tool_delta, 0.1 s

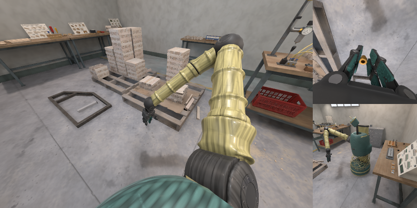R -78 653 559, -17 97 18, -75 -1 -66, 22. Base. Camera 1158, 0 64 77, 100 0 0

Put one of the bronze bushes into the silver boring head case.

R495500481500500500478 B500500500
